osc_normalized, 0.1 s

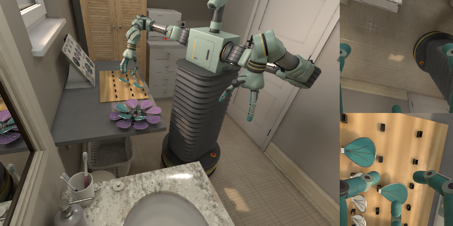R 463 -314 134, 29 10 -95, 70 -70 14, 58, tips 0 -37 146, 32 19 146, -32 18 146. L 373 477 276, 0 0 -100, 40 -91 0, 142, tips 0 82 147, 71 -41 147, -71 -41 147. Base. Camera 1003 750 645, -55 -60 -58, -78 62 9

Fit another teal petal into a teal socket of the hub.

[-0.060, -0.163, -0.005, -0.008, -0.018, -0.126, 0.18, 0.000, 0.000, 0.000, 0.000, 0.000, 0.000, 0.000, 0.000, 0.000, 0.000, -0.002, 0.001, 0.000, 0.000, 0.000, -1.00, 0.000, 0.000, 0.000, 0.000, 0.000, 0.000, 0.000, 0.000, 0.000, 0.000, 0.000, 0.000]
